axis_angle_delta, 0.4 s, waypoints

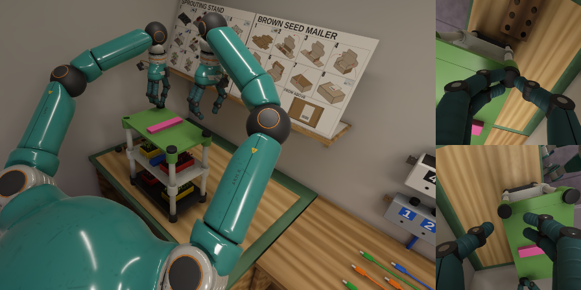R 486 -51 400, 0 1 -100, -86 51 1, 39, tips 0 -29 145, 12 28 147, -12 28 146. L 579 186 334, 1 0 -100, 100 -1 1, 11, tips 0 17 145, 12 -11 144, -12 -11 144. Base. Camera -160 -345 768, 77 30 -57, 41 -91 8

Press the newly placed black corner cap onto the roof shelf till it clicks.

right position: 0.2 0.1 -0.1; rotation: -0.29 0.95 0.08 0.1; thumb: 0.0 0.0 0.0; index: 0.0 0.0 0.0; middle: 0.0 0.0 0.0
left position: 0.3 0.2 -0.3; rotation: 0.59 0.74 0.31 0.5; gripper: 0.6; thumb: 0.0 -0.7 -0.3; index: 0.0 0.0 0.1; middle: 0.0 0.0 0.1
base: 0.0 0.0 0.0
